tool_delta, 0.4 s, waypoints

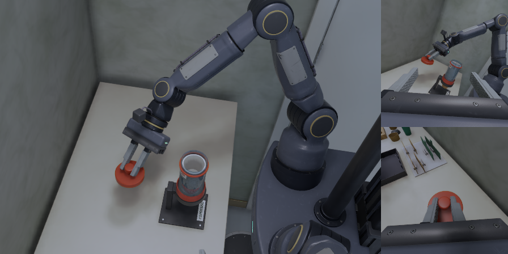R -92 952 625, -42 65 -63, -83 0 55, 24. L 27 854 334, -16 7 98, 94 -28 17, 110. Base. Camera 1968, 5 78 63, 100 -7 0

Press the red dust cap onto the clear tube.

R535429404506501496476 L500500500500500500500 B500500500
